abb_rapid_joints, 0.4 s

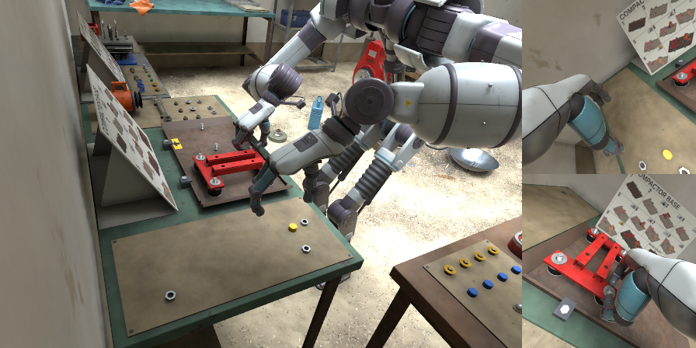R joints 55 26 -59 130 8 -101 60, 535 26 44, 0 0 -100, 100 7 0, 11, tips 24 34 134, 26 78 135, 9 54 86. L joints 117 83 -101 119 62 -51 42, 650 419 175, 0 0 -100, -100 9 0, 97, tips 22 0 153, 33 -117 155, 9 -116 155. Torso joints 452. Base. Camera 979 856 608, -42 -70 -57, -89 44 12
T_ROB_R: MoveAbsJ [55.2,25.9,-58.6,129.6,7.8,-101.2,60.4], vmax, fine, tool0;
T_ROB_R: g_MoveTo 11.4;
T_ROB_R: Set_thumb [24.5,34.2,133.6];
T_ROB_R: Set_index [26.2,77.9,135.2];
T_ROB_R: Set_middle [8.6,54.0,85.6];
T_ROB_L: MoveAbsJ [117.5,82.6,-101.2,118.9,61.9,-51.4,41.5], vmax, fine, tool0;
T_ROB_L: g_MoveTo 96.6;
T_ROB_L: Set_thumb [21.8,0.4,153.2];
T_ROB_L: Set_index [33.4,-116.7,154.6];
T_ROB_L: Set_middle [8.9,-116.5,154.5];
Set_torso [452.2];
Set_base [0.0,0.0,0.0];

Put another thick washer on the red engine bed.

T_ROB_R: g_MoveTo 15.7;
T_ROB_R: Set_thumb [24.4,30.3,133.6];
T_ROB_R: Set_index [25.7,81.7,135.1];
T_ROB_R: Set_middle [8.6,54.0,87.1];
T_ROB_L: Set_thumb [21.9,0.7,153.1];
T_ROB_L: Set_index [33.4,-116.5,154.6];
T_ROB_L: Set_middle [8.7,-116.2,154.5];
